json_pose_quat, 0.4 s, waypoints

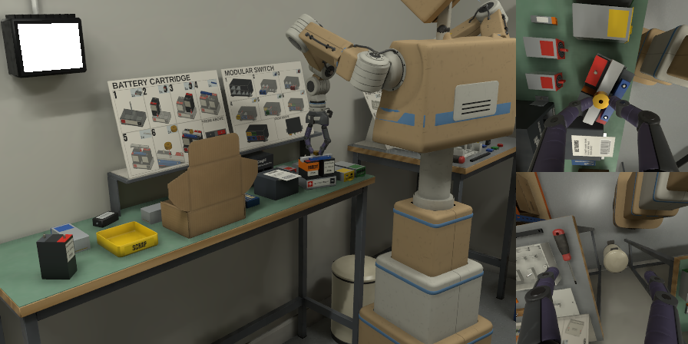R 341 -377 177, 0 0 -100, 0 100 0, 126, tips 0 -74 146, 0 74 147. L 407 164 135, 0 0 -100, -95 -31 0, 22, tips 0 18 147, 0 -21 147. Base. Camera -1066 1302 602, 82 -49 -28, -52 -85 -2
{"right": {"position": [0.341, -0.377, 0.177], "rotation": [0.001, 0.000, -1.000, -0.001], "gripper": 0.126, "thumb": [0.000, -0.074, 0.146], "index": [0.000, 0.074, 0.147]}, "left": {"position": [0.407, 0.164, 0.135], "rotation": [0.001, -0.810, 0.586, -0.001], "gripper": 0.022, "thumb": [0.000, 0.018, 0.147], "index": [0.000, -0.021, 0.147]}, "base": [0.000, 0.000, 0.000]}

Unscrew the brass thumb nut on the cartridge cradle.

{"left": {"position": [0.406, 0.163, 0.135], "rotation": [0.001, -0.864, 0.504, 0.000], "gripper": 0.003, "thumb": [0.000, -0.023, 0.119], "index": [0.000, 0.035, 0.102]}}
